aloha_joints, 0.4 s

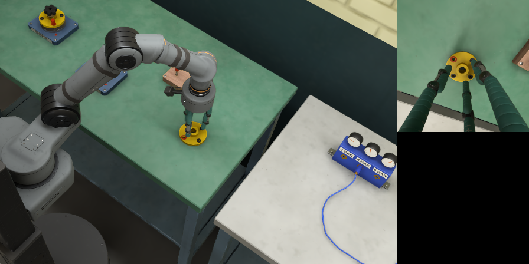R joints -7 51 33 89 -19 69 -42, 508 -254 50, -1 0 -100, 34 94 0, 54. Torso joints 691. Base. Camera -292 -707 1401, 49 26 -83, 59 -80 9
[-0.129, 0.882, 0.583, 1.548, -0.332, 1.197, -0.732, 0.42, 0.691, 0.000, 0.000, 0.000]

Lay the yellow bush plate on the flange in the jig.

[-0.130, 0.886, 0.597, 1.550, -0.325, 1.175, -0.729, 0.42, 0.691, 0.000, 0.000, 0.000]
